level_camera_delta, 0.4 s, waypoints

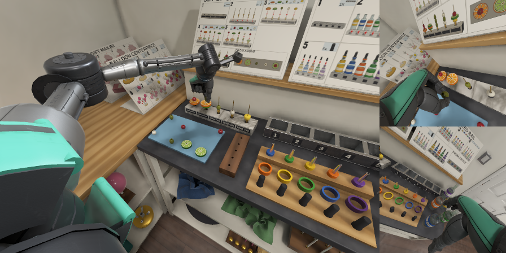R 384 234 88, 0 100 0, 65 0 76, 96, tips 15 -12 123, 21 106 124, 4 106 125, -13 107 122, -28 104 102. L 38 364 591, 7 100 2, 30 0 -96, 5, tips 15 -32 124, 16 -60 126, 7 -44 69, -10 -41 61, -22 -40 55. Base. Head 41 35. Camera 515, -6 66 75, 100 9 0

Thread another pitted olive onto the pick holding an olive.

R500500500500500500500 L546492527501500500495t500495499i501504500m500500500r500501500l500500500 B500500500
